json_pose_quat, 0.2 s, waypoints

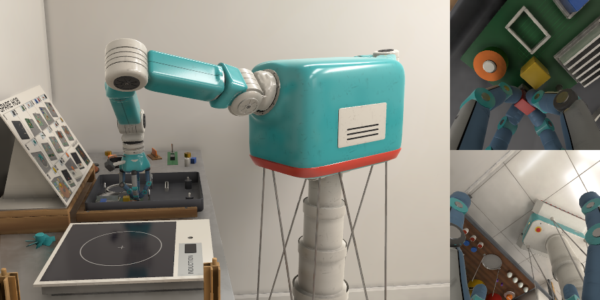R 390 -303 927, -1 1 -100, -93 37 1, 126, tips 0 -73 123, 72 0 123, 0 72 123, -72 0 123. L 278 476 835, 0 -2 -100, 49 87 -2, 6, tips 0 10 123, 13 0 123, 0 -9 123, -12 0 123. Base. Camera -975 1045 1296, 80 -56 -24, -58 -82 0
{"right": {"position": [0.390, -0.303, 0.927], "rotation": [0.001, 0.563, -0.827, -0.005], "gripper": 0.126, "thumb": [0.000, -0.073, 0.123], "index": [0.072, 0.000, 0.123], "middle": [0.000, 0.072, 0.123], "ring": [-0.072, 0.000, 0.123]}, "left": {"position": [0.278, 0.476, 0.835], "rotation": [0.003, 0.254, 0.967, -0.012], "gripper": 0.006, "thumb": [0.000, 0.010, 0.123], "index": [0.013, 0.000, 0.123], "middle": [0.000, -0.009, 0.123], "ring": [-0.012, 0.000, 0.123]}, "base": [0.000, 0.000, 0.000]}

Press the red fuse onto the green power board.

{"right": {"position": [0.391, -0.302, 0.927], "rotation": [0.002, 0.563, -0.827, -0.005]}, "left": {"position": [0.278, 0.476, 0.833], "rotation": [0.001, 0.254, 0.967, -0.014], "gripper": 0.007, "thumb": [0.000, 0.012, 0.123], "index": [0.014, 0.000, 0.123], "middle": [0.000, -0.010, 0.123], "ring": [-0.013, 0.000, 0.123]}}
